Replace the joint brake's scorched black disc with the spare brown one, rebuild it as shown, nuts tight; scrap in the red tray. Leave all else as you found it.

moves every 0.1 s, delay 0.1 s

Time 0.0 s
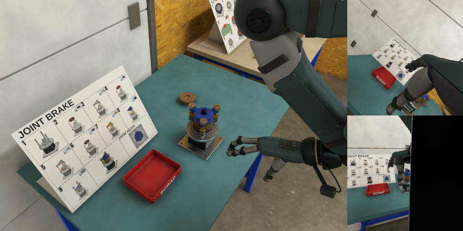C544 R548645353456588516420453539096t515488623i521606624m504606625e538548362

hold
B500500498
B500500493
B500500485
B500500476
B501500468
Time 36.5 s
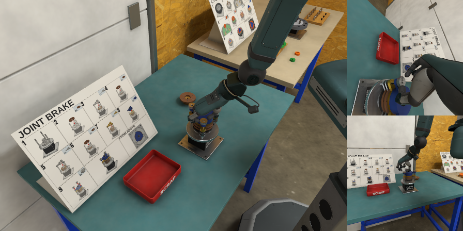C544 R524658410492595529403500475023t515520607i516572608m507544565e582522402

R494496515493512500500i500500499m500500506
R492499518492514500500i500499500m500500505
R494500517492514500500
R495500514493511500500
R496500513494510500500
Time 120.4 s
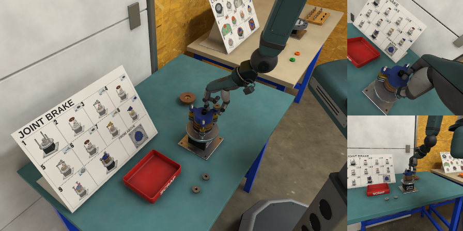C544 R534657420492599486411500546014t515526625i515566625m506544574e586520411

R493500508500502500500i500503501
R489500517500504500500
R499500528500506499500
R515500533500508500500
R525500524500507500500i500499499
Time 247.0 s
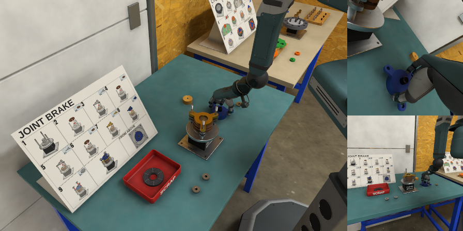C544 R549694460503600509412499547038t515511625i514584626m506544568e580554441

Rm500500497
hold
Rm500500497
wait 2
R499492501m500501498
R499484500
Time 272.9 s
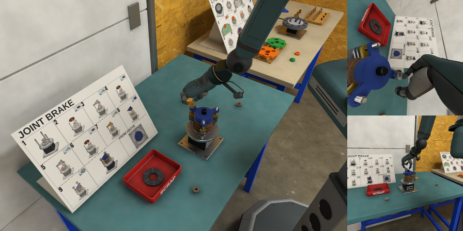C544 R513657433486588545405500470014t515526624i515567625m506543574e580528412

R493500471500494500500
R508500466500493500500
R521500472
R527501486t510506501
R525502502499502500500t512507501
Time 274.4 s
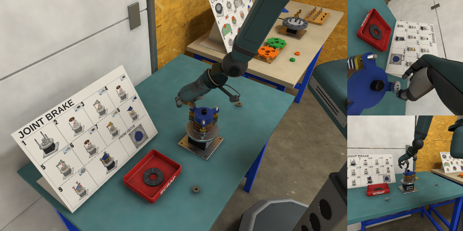C544 R511657425482588545407500464019t504522624i515568625m506543574e579527408

R526502486t511506500
R524503502499502500500t512507500
R519501516499505500500t504502500
R508500529500507500500t502499500
R493499535500507500500t500498500
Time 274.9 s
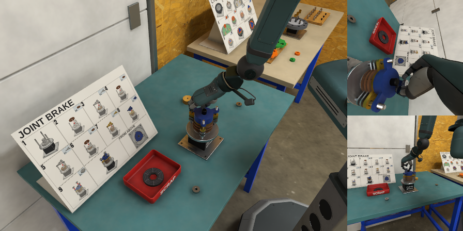C544 R521657426484588545406500467016t516527624i516574626m506543574e581525409

R481501529t499499500
R478502519t499499500i499487499
R478500500500498500500i500494499
R481498485501496500500i500499500
R493499471500494500500
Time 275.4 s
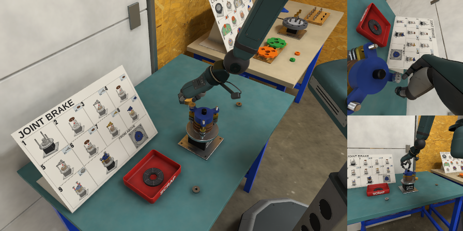C544 R511657431485588545405501468014t515526624i515566625m506543574e579528411

R508500466500494500500
R521500472500496500500t507505500
R527502486t510506501
R525503502500502500500t512507500
R519501516499504500500t504502500
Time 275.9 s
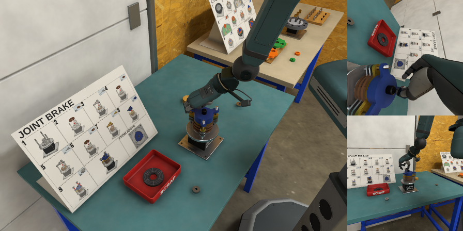C544 R519658422483588545407500463013t514527624i516567625m506543574e580526407

R507500528500507500500t502499500
R493499535500507500500t499498500
R481501530500505500500
R479502521i499488498
R486500507
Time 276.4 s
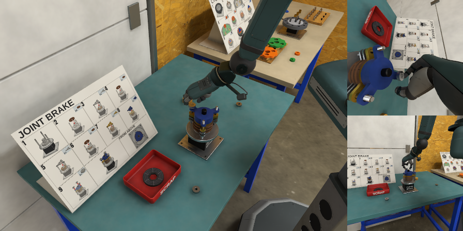C544 R515658434486588545404500471015t516526624i516568625m506543574e580527413

Ri500499500
R499499499
hold
R499499499
R492500492500498500500
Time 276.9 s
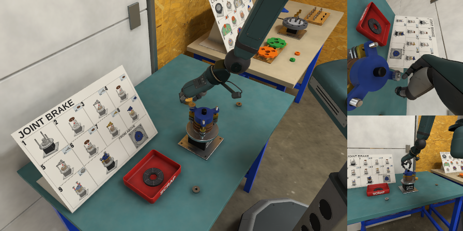C544 R514658434486588545404500471015t516526624i516568625m506543574e580528413

R487500484500496500500
R495500473500494500500
R508500465500493500500
R520500471
R526502487t510507501
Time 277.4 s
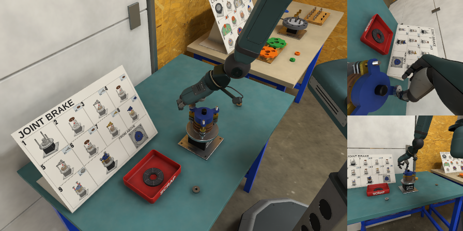C544 R514657422482588545407500462019t506521624i516568625m506543574e579527407

R525503503500502500500t512508500
R520501516500504500500t504502500
R507500528500507500500t502499500
R493500535500508500500t499498500
R481501531
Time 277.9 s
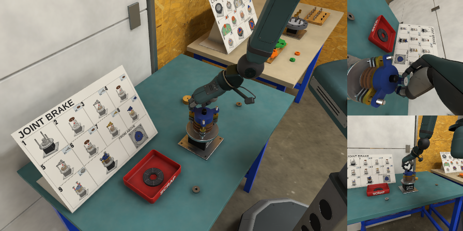C544 R519657428485588546405500469019t516526624i517578627m506543574e581526411

R478502520500502500500i499488498
R478499500500498500500i499495499
R481499484500496500500i499499500
R493499471500494500500i500501500
R508500466500493500500
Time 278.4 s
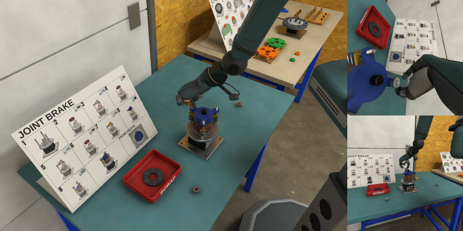C544 R510658428484588545406500466019t509521624i515567625m506543574e579528410

R521500472t507505500
R526502486t510506500
R525503502499502500500t512507500
R520501516499505500500t504502500
R507500528500507500500t502499500
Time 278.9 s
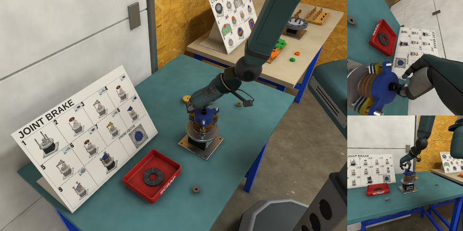C544 R521658424484588545406500465013t517528624i516568625m506543574e581525408

R492499535500507500500t499498500
R480501531i499495500
R478502520500502500500i499488499
R479500500500499501500i499494499
R481499484500496500500i499499500
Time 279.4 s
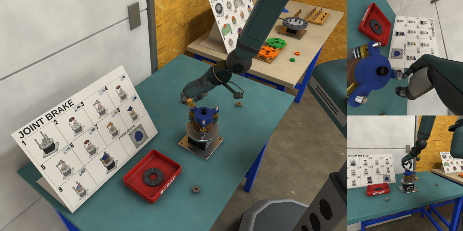C544 R513658433486588545405500470014t516526624i516567625m506543574e579528412

R493499471500494500500
R508500466500493500500
R521500472
R526501486t510507501
R524503502500502500500t511507501
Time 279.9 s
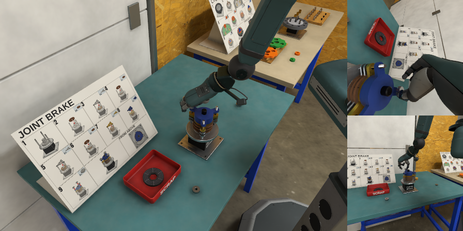C544 R516657421482588545407500462017t511523624i515568626m506543574e579527407

R519501516500504500500t504502500
R508500528500507500500t502499500
R493499535500508500500t499498500
R481501530500505500500
R478502519i500487498
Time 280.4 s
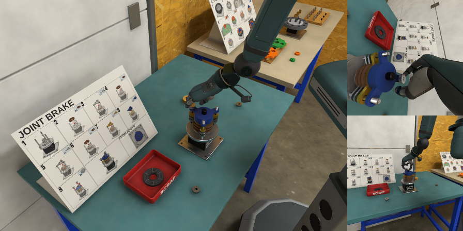C544 R517658432486588546404500470016t516527624i515571626m506543574e581527412

R478500500500498500500i500494499
R481499485500496500500i500499500
R493499471500494500500i500501500
R508500466500493501500
R521500472t507504500i500501500
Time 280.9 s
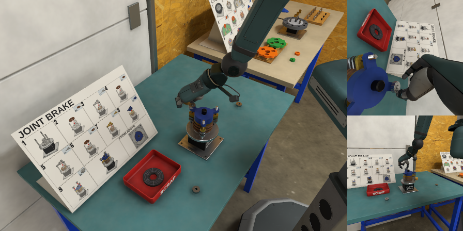C544 R511657425483588545407500464018t504522624i516567625m506543574e579528408

R527501486t511506500
R525502502499502499500t512506500
R519501516499504500500t504502500
R507501528500507500500t502499500
R493500535500507500500t500498500
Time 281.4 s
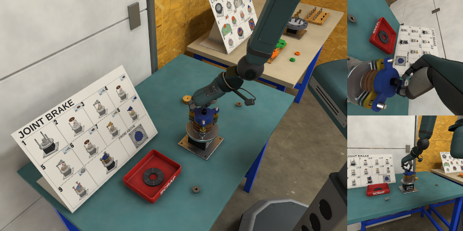C544 R521658426484588545406500467016t517527624i516573626m506543574e581525409

R481501530t499499500i499494499
R479501520i499488498
R486499507i500494499
Ri499499500
R499500499
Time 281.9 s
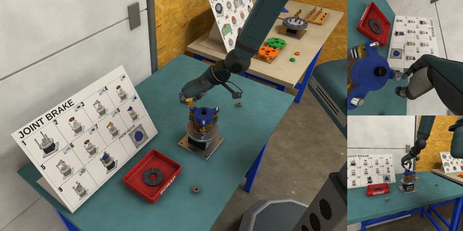C544 R514658434486588546404500471014t516526624i515567625m506543574e580528413

Ri500501500
hold
hold
hold
R500500499
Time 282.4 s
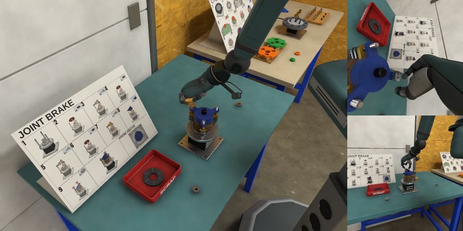C544 R514658434486588546404500471014t516526624i515568625m506543574e580528413

hold
hold
hold
hold
R492500493500498500500
R487500484500496500500
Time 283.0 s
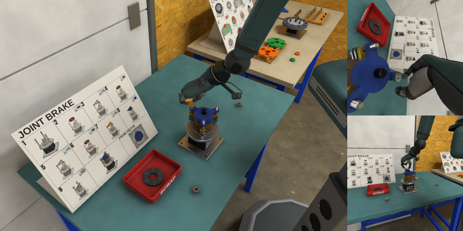C544 R513658433486588545404500470014t516526624i515568625m506543574e579528412

R494500472500494500500
R508500465500493500500
R520500472
R524501487t511508500
R514502505499502500500t512508500
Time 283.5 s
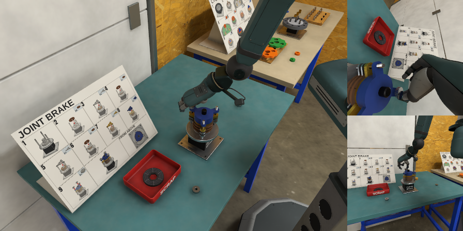C544 R515657421482588545408500462017t511523624i515568625m506543574e580526406

R501501516499504500500t504502500
R496500517t500499500
R496499511500502500500
R498500506
hold
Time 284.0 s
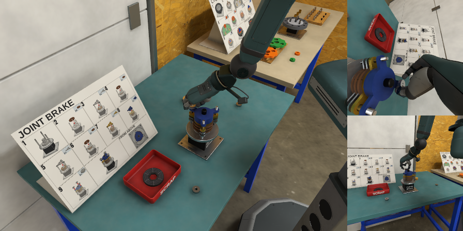C544 R516658426484588545406500466014t516526624i515568625m506543574e580527409

R500500501
hold
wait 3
R501500501
hold
hold
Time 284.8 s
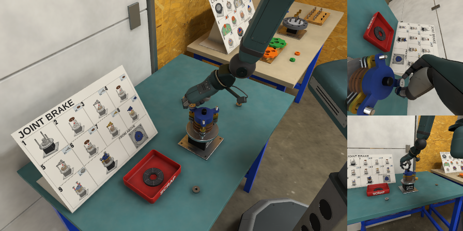C544 R516658427484588545406500466015t515526624i515568625m506543574e580527410

hold
R500491500t500494500i500506500
R500483499
R500480496499500500500
R501484492498501500500
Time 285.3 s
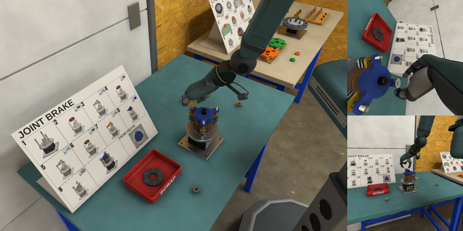C544 R516653426484588545406500466023t515521624i516573625m506543574e583523409

R501490486496501500500
R500495480494502500500
R500498472492502499500
R501500466491502499500
R502500462491502499500
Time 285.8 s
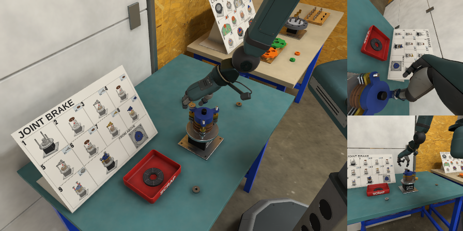C544 R516650415486593535405497470023t515520624i515574625m506543574e585520403

R501499460490503499500
R501499459490503498500
R501500459490503497500
R501501459490503497500
R501505459490503498500
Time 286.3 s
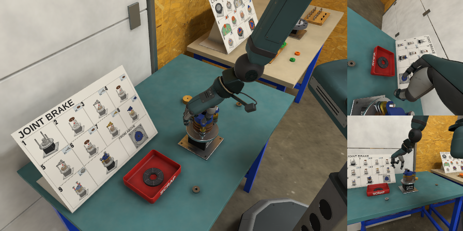C544 R517650396490597521403496475023t515520624i515574625m506543574e585519396

R501516462491502498500
R501528466493502497500
R500537470493502497500
R500542472494502498500
R501544473494502498500
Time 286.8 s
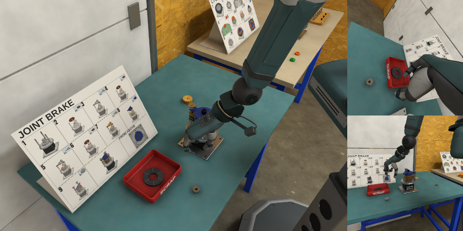C544 R517665377496600507402498480024t515520624i515574625m506543574e576530386

R501542475495502499500
R501539479496502499500
R501534485497501499500
R501528491
R501521496
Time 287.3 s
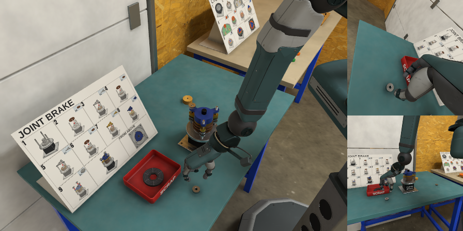C544 R518684368499600500402499482024t515520624i515574625m506543574e569547380

R501512499
hold
R500500500
hold
R500501500
R500510500
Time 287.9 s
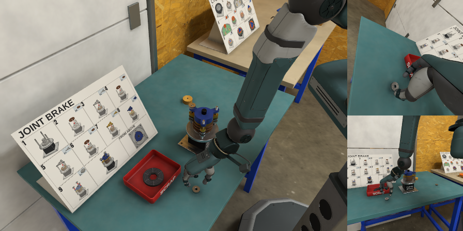C544 R518688367499600500402499482024t515520624i515574625m506543574e567550380

R501519500
R501521500
R500517500
R500510500
hold
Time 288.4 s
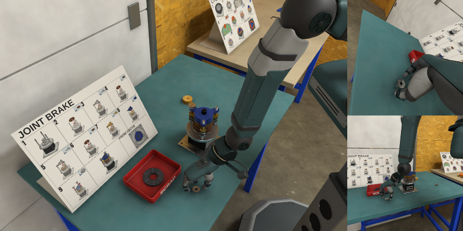C544 R518696367499600500402499482024t515520624i515574625m506543574e565558380

hold
hold
Rt500505500i500496500
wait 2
Rt500504500i500496500
hold
Rt500503500i500497500
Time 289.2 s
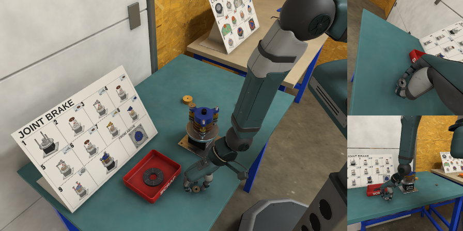C544 R518696367499600500402499482014t516527624i516568625m506543574e565558380

Rt500503500i500497500
Rt500503500i500497500
Rt499504500i499496500
Rt500502500i500498500
Rt501507498i501493498m500500498
Rt501513496i502487496m500500497
Rt501515495i502486495m500500497
Rt501515496i502486496m500500497
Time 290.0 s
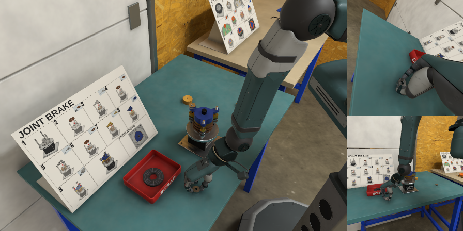C544 R518696367499600500402499482009t515530624i516565625m506544572e565558380

Rm500500497
Rm500500497
Rm500500497
R500496500
R500488500m500500497
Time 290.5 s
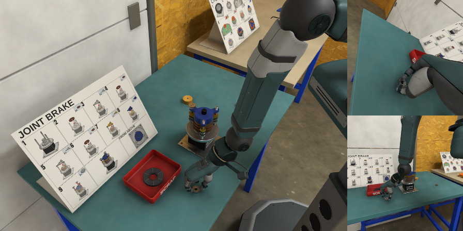C544 R518696367499600500402499482009t515530624i516565625m506544567e565557380

R500478501
R500469501500501500500m500500497
R501461505
R502455511500503500500
R503451517500504500500m500501499
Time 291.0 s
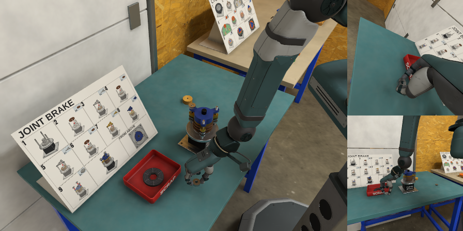C544 R518684368498600500401498483009t515531624i516565625m506544564e569546381

R504451522500505500500
R504452525500505499500
R504452526500506499500
R505457530500506500500
R507466537500508500500
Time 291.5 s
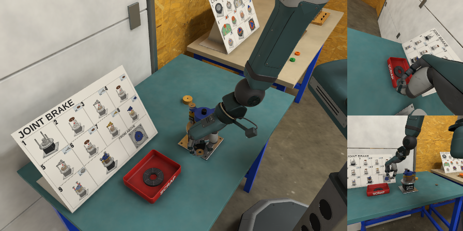C544 R520656380498600499400498493009t515531624i516565625m506545563e583521390

R507478543500509499500
R507489546500510499500
R507497543500509500500
R506501537500508500500
R505504528501506500500
